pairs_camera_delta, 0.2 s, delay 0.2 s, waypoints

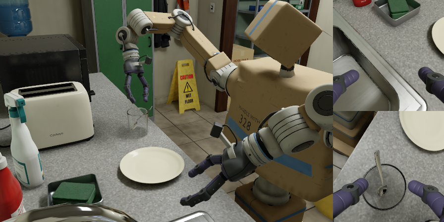R -101 -46 1072, 19 98 -4, -59 8 -80, 50, tips 0 -34 146, 0 33 147. L 51 158 614, -73 53 43, 23 -39 89, 76, tips 0 46 146, 0 -46 146. Camera 531, 1 -92 -40

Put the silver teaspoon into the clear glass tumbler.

R: position x=-1 y=-51 z=-17 rotation rx=+0.2 ry=-0.6 rz=-0.6 grip=-1 thumb thumb_x=+0 thumb_y=+0 thumb_z=+0 index index_x=+0 index_y=+0 index_z=+0 | L: position x=+0 y=+0 z=+0 rotation rx=-0.3 ry=+0.1 rz=+0.3 grip=+1 thumb thumb_x=+0 thumb_y=-1 thumb_z=+0 index index_x=+0 index_y=+0 index_z=+0
